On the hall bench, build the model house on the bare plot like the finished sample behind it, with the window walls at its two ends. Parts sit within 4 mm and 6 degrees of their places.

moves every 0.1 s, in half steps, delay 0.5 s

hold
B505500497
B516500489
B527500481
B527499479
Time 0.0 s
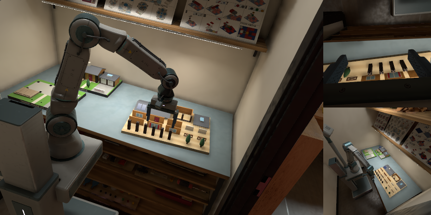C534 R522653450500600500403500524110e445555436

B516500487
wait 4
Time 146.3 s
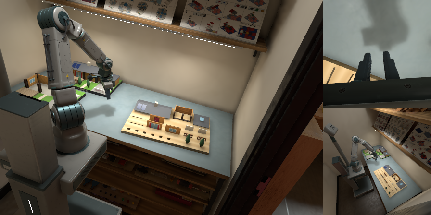C534 R451682532507599509460495592021e405563480

R603506464497518502500e557520535
R602508463498520504500e561524534
R601508464500520503500
R601508464498518501500
R602508466497518502500
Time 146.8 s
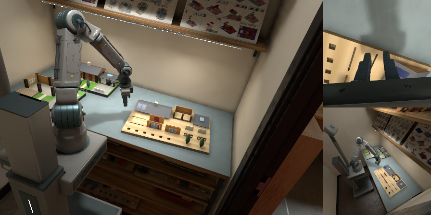C534 R478684523506600506476496597021e419566488

R602508466497518502500
R601508464498518501500
R601510464498518501500e574542522
R599510465500518503500e574546519
R596510468500518503500
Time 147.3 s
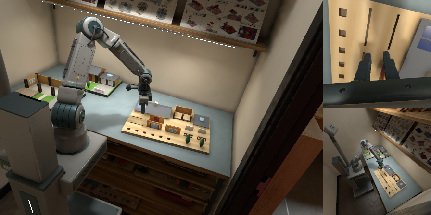C534 R505686513503600503494497600021e437574497

R591510468498516501500
R575510473498514501500
R560510480498510501500
R540508487500508500500
R526508491
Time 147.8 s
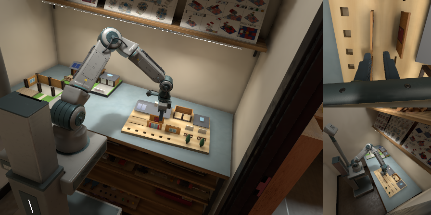C534 R532688504501600501511499599021e457585501

R512506496500502500500
R503504498
R500502500
hold
hold
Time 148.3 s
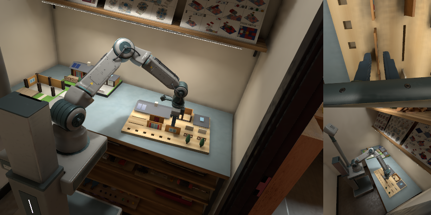C534 R547691499500600500520500598021e469593501

R500510500
R499518498
R499528498498500501500
R498532501
R498528501
R500518500
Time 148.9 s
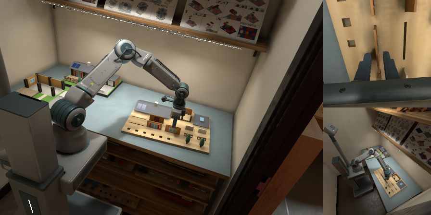C534 R548692499500600500520500598021e470594501

R500508500
R500504500
hold
R500502500500500500479
R500500500
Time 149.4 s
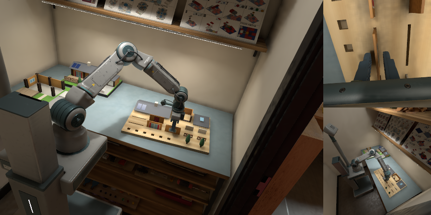C534 R547699499499600499520501598021e472597502

hold
hold
hold
hold
R500490500
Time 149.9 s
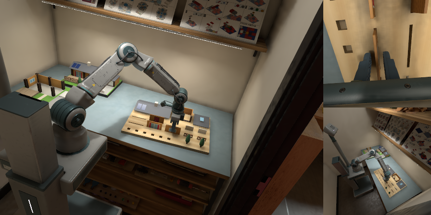C534 R547700499499600499520501598004e472597502

R500478500e490494503
R500464500
R497452502
R486432505500498500500
R473414508500494500500
R452412519500488500500
R434422525500484500500
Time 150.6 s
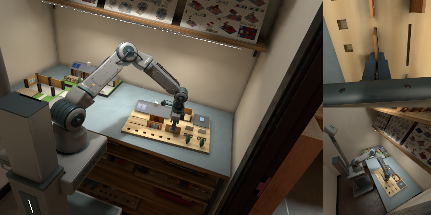C534 R547697499499600499520501598003e471596502

R419438531500482500500e418446487
R410452533500480500500
R404466535500478500500
R401476535500478500500
R399484536500478500500
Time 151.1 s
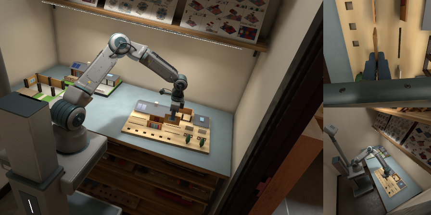C534 R540677501500600499514501599003e458582498

R399492539500476500500
R398496537500476500500e434472469
R398498537500478500500e437476470
R398500537500478500500e445478467
R398502537500478500500e452482463
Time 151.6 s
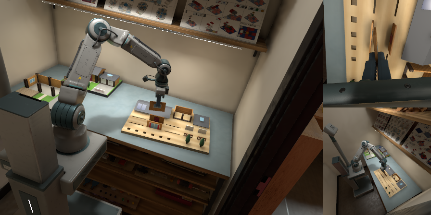C534 R514667510501600500495500600003e436569491

R399502536500476500500e457484463
R398500537502476499500e461486465
R398500537503478500500e464488469
R398502537501478502500
R398502537500476500500
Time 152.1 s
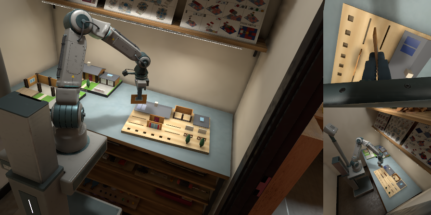C534 R487666520501600500473500596003e420563482

R398502537500476500500
R398500537500476500500
R398502537501478502500
R398502537503478500500
R398502537502476499500e463508501
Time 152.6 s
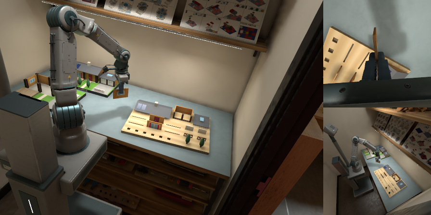C534 R459667530502600501453500588003e410560474

R398502537500476500500e458512507
R398504537500476500500e460516507
R398504537500478500500e462516509
R397504536501478502500e461518512
R397506536501476502500
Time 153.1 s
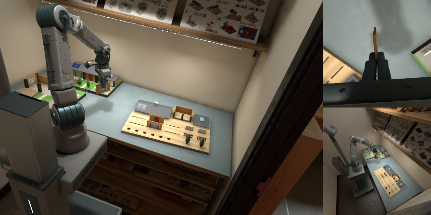C534 R432667540502600503435499576003e401561472

R398506537502476499500
R398506537502476499500
R397508536500478500500
R399508536501478502500
R401510535501478502500
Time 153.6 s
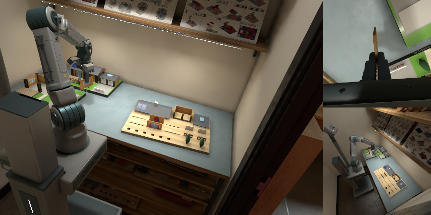C534 R404668550502600503420500560003e390565475

R407512533501478502500e458538521
R416514531500480500500
R434516525502484499500
R455518517502490499500
R476518508501494502500
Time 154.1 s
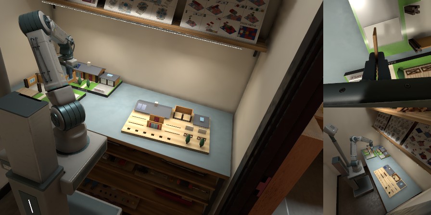C534 R377670560502600504409500542003e380573481

R490518503
R498514501
R502508499
R502504499
hold
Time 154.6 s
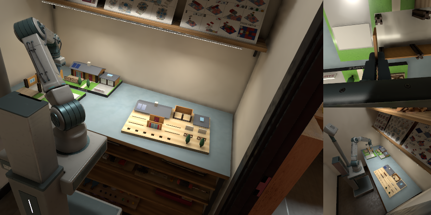C534 R359674567502600505404501528003e372582485

hold
hold
hold
R502502499
R500504497
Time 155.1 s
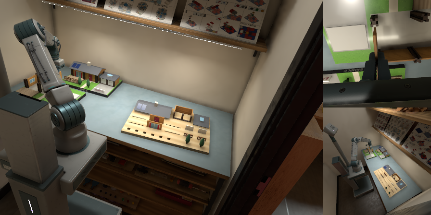C534 R358677567502600505404500527003e372582486

R500506497498498501500
R500506497
R502506499
R500504500
R500502500
R499502498
R500502497
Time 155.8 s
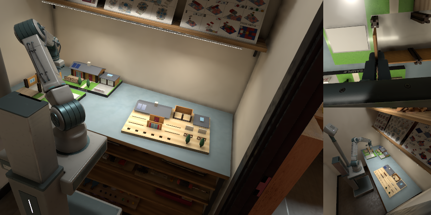C534 R358678567501600504404500527003e372583486

R500502497
R500504500
R500506500497500500500
R501508502496500501500
R501510502494500502500
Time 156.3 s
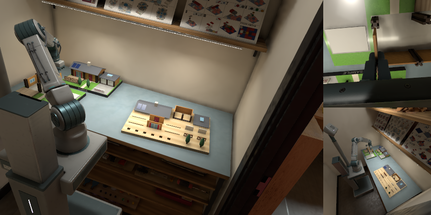C534 R358679566501600504404500527003e372583487

R501510502
R501510502496500501500
R500510500
R501510502
R500510500
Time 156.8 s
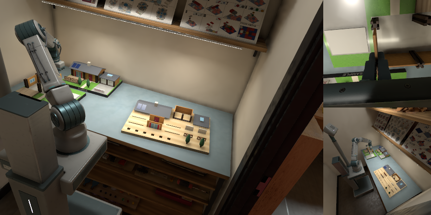C534 R358681567500600502404500527003e372584488

R500510500
R502512499
R502512499
R500510500
R500510500
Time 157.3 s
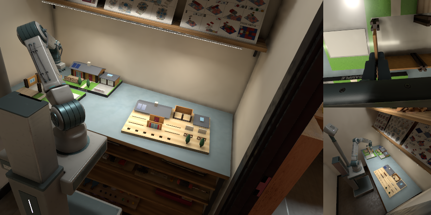C534 R358683567500600500404500527003e372586490

R500510500
R502510499
R502510499
R500510500
R500510500
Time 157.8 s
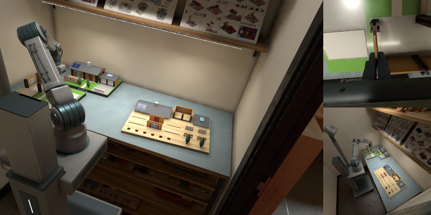C534 R358686567500600500404500527003e371587491

R500510500
R502510499
R500512500
R500512500
R500510500
